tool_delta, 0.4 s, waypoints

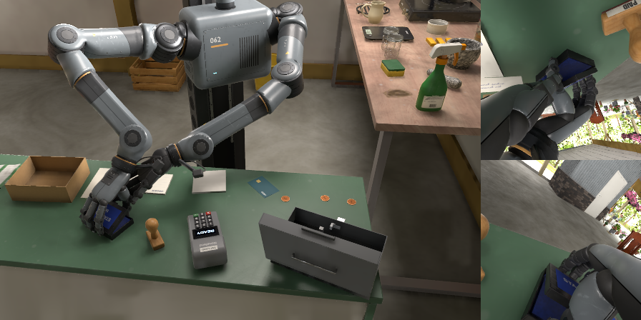R -353 744 743, -8 99 -14, -60 -16 -78, 73, tips 14 5 123, 28 94 124, 6 95 124, -17 99 121. L -320 629 784, -72 -41 -57, 56 -82 -13, 23, tips 59 -103 74, 32 -132 106, 6 -153 102, -22 -144 97. Camera 766, -2 60 80, 100 3 0

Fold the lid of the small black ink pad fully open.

R498498505499498500502t500499500i500501500m500501500r500501500 L501503500497499502501t499499500i500497499m500501499r500500500
